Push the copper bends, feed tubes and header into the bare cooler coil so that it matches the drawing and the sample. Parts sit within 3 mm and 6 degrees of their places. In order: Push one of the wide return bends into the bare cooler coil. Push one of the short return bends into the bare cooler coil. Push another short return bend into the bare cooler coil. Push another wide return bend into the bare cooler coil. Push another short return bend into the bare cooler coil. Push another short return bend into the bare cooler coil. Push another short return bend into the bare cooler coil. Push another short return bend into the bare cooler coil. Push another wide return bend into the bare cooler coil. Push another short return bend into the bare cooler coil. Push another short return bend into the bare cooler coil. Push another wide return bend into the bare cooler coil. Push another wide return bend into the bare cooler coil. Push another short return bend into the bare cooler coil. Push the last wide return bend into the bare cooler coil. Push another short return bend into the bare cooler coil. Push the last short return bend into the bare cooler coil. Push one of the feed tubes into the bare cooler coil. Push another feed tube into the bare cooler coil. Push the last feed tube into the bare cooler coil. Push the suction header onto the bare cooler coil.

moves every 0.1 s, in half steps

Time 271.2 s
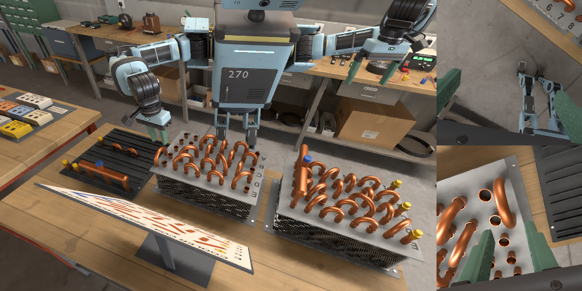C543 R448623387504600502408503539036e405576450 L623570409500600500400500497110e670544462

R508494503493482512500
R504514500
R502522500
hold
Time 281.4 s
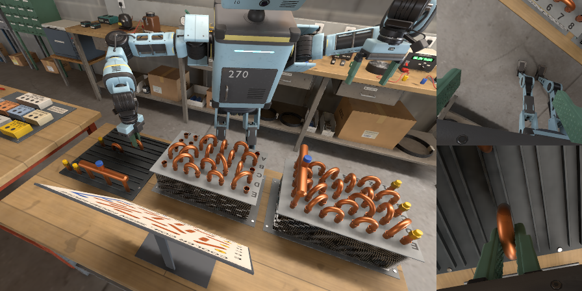C543 R413654419499600500534500594014e392573487 L623570409500600500400500497110e670544462

R581422493500500498500
R583426494
R587430492
R591436492e509506449
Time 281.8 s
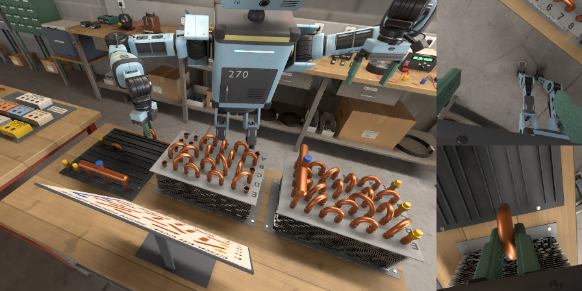C543 R431638417500600500534500594014e392574483 L623570409500600500400500497110e670544462

R597444492
R603450491
R607466491
R609476489
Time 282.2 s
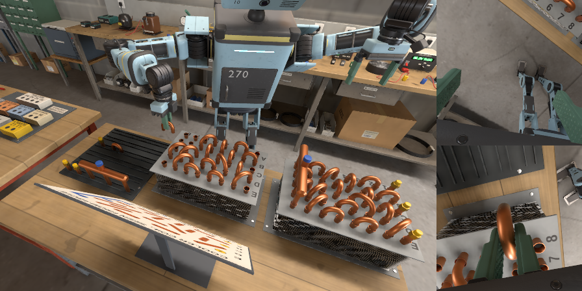C543 R453628415500600500534500594014e397576467 L623570409500600500400500497110e670544462

R611486491
R611494491e557514404
R601502491e558510414
R587510492
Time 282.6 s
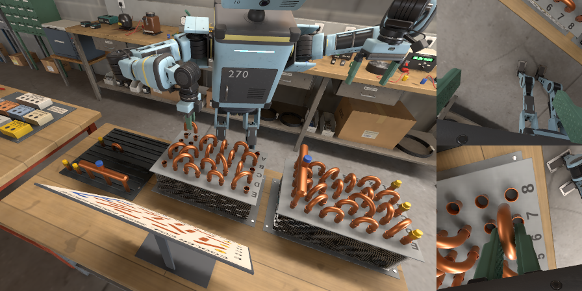C543 R476626413500600500534500594014e408579447 L623570409500600500400500497110e670544462

R554522496
R524528500
R506520500
hold
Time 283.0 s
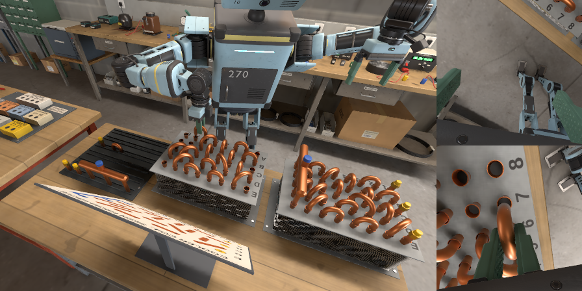C543 R484631412500600500534500594014e413582441 L623570409500600500400500497110e670544462

hold
hold
R498506500502500500500
R498514500504498500500
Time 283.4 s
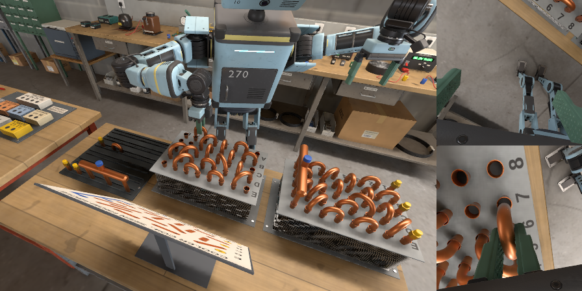C543 R484631412500600500534500594014e413583441 L623570409500600500400500497110e670544462

R498514500
R500512500
R500512500
R500516500
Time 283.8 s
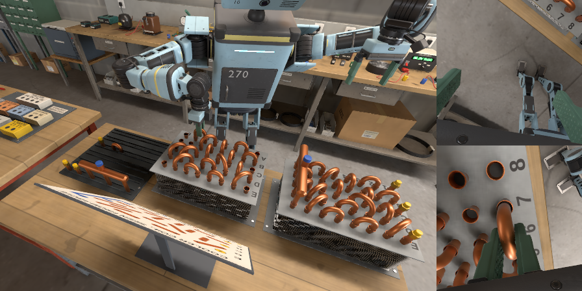C543 R483634412500600501533499594014e413584441 L623570409500600500400500497110e670544462

R500518500
R500518500
R500510500
R500506500
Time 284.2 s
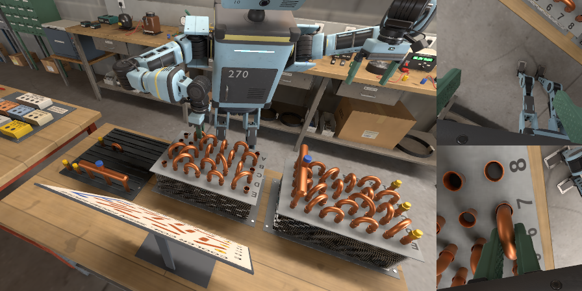C543 R483637412500600501533499594014e413585442 L623570409500600500400500497110e670544462

hold
hold
R500506500500500500510
hold
hold
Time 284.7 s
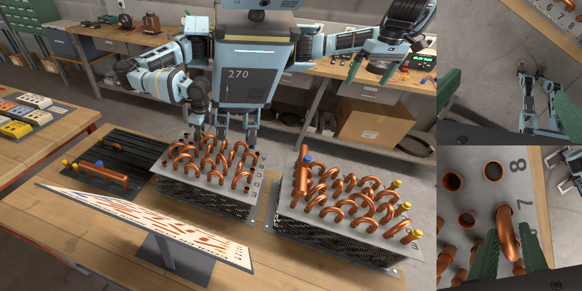C543 R483638412500600502533499594024e413585442 L623570409500600501400500497110e670544462

hold
R500488500
R500470500
R496454500
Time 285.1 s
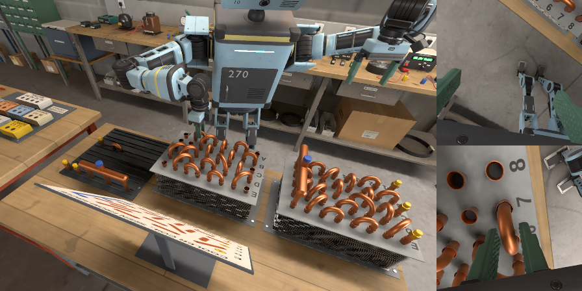C543 R483634412500600501533499594024e413584442 L623570409500600500400500497110e670544462

R492444501
R468454506
R429478509
R403506513500500500512
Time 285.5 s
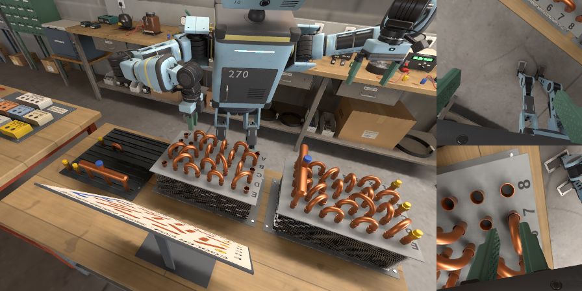C543 R473626414500600501533499594024e408580447 L624570409500600500400500497110e670544462

R395524515
R395534513
R397536513
R399536513
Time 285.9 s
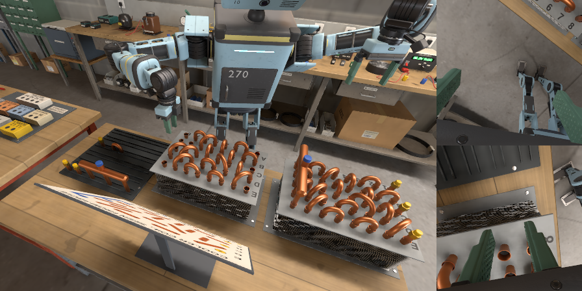C543 R450633417500600501533499594036e397577468 L623570409500600500400500497110e670544462

R397536513
R397534513498502500500
R397534513
R397534513
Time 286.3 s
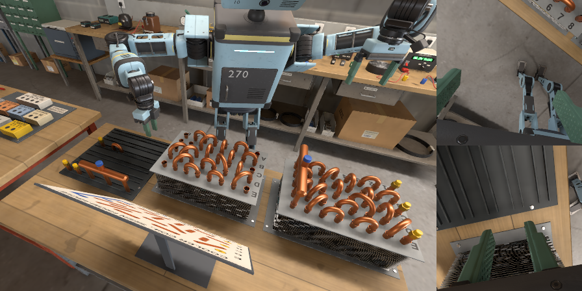C543 R431640420500600501534499594036e392573485 L623570409500600500400500497110e670544462

R397536513
R397536515
R397534515
R399534513498500502500e498494526
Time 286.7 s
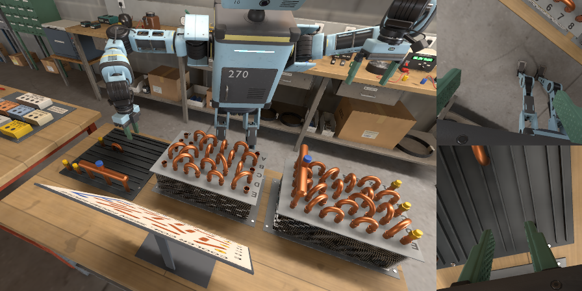C543 R405648423501600501534499594036e391569493 L623570409500600500400500497110e670544462

R399536513e499502518
R403534512
R415534510
R439536510
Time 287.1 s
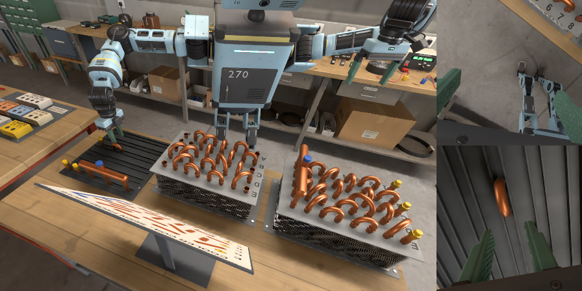C543 R386656426500600500534500594036e391569496 L623570409500600500400500497110e670544462

R468534504
R488526501
R498512500
hold
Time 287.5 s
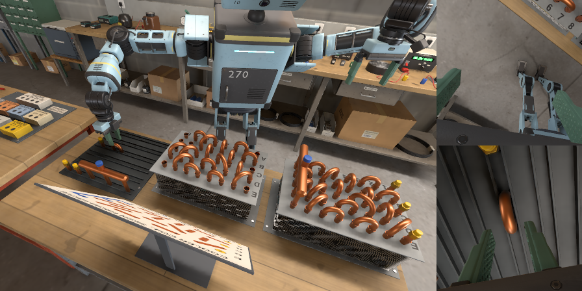C543 R383661427500600500534500594036e391570494 L623570409500600500400500497110e670544462

hold
R500500500
R498508500
R498520502
R496532502
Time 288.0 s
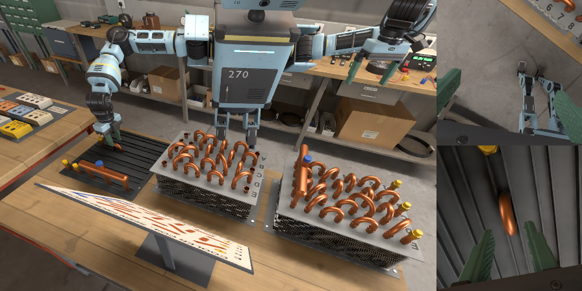C543 R383663427500600500534500594036e391571493 L623570409500600500400500497110e670544462

R494540504
R494538502
R496530502
R498520502
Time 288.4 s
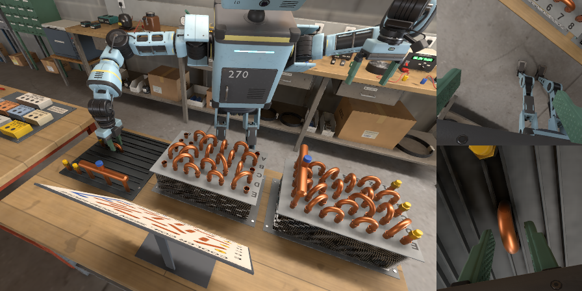C543 R382670427500600500534500594036e392573490 L623570409500600500400500497110e670544462

hold
R500502502
R500500500500500500464
R500500500
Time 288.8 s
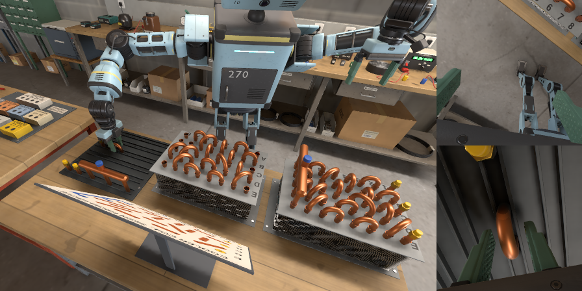C543 R382672428500600500534500594031e392573490 L623570409500600500400500497110e670544462

hold
hold
R500496500
R500480500
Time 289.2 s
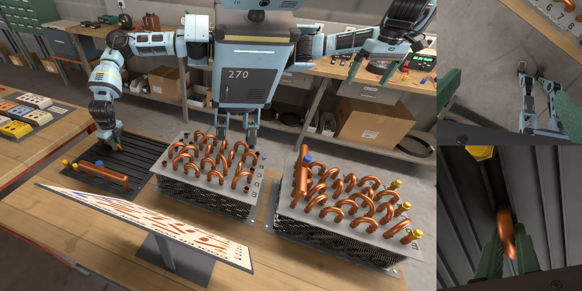C543 R382671427500600500534500594014e392573490 L623570409500600500400500497110e670544462

R504460498
R522440493
R547428489
R569432485
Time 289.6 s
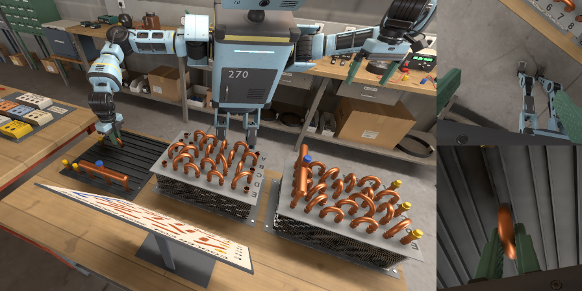C543 R387659426500600500534500594014e391570494 L623570409500600500400500497110e670544462

R586442480
R592448478
R594450476
R594452476
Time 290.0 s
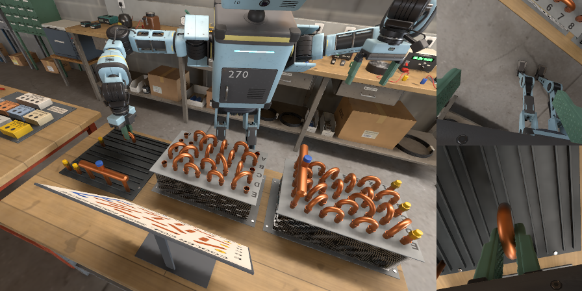C543 R406647421500600500534500594014e391569493 L623570409500600501400500497110e670544462

R594452476
R592452478
R592452478
R594454476
